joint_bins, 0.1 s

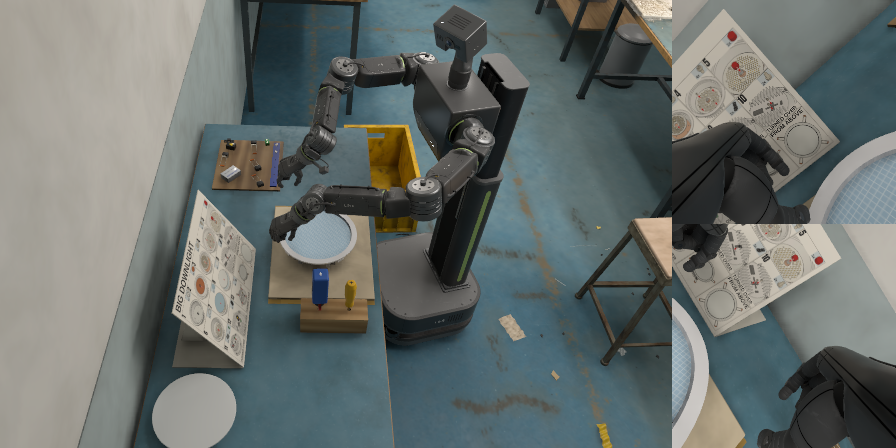R joints 98 -1 -103 69 64 -78 73, 607 62 158, 0 -17 -99, 100 -1 0, 20, tips 13 16 104, 13 62 105, 5 37 61, -9 34 54, -18 33 49. L joints 97 43 -109 76 81 -43 28, 667 245 119, 0 0 -100, -98 20 0, 19, tips 13 -17 104, 13 -62 105, 6 -36 62, -8 -34 55, -18 -33 50. Torso joints 689. Base. Camera 882 1352 1410, -22 -64 -74, -96 27 5

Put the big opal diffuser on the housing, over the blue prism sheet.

128 128 128 129 128 128 128 64 128 128 128 128 128 128 128 128 128 128 128 128 128 128 128 128 129 128 129 128 128 128 60 128 128 128 128 128 128 128 128 128 128 128 128 128 128 128 128 136 140 129
